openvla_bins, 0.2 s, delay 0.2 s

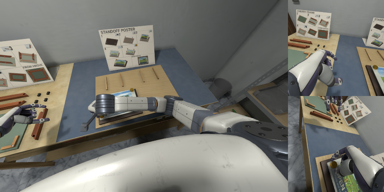R -244 109 547, 0 56 83, -87 -41 27, 6, tips 0 31 124, 31 60 126, 7 45 67, -10 42 60, -21 41 55. L -485 85 467, 48 8 87, 66 63 -42, 38, tips 11 -9 124, 21 -88 125, 5 -36 72, -9 -34 63, -20 -35 59. Base. Head -15 56. Camera 584, 0 -56 -83

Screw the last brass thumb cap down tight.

128 128 128 128 128 128 0 130 128 128 127 128 128 128 128 128 128 128 128 128 128 128 128 128 128 128 128 128 99 128 128 128 128 128 128 128 128 128 128 128 128 128 128 128 128 128 128 128 128
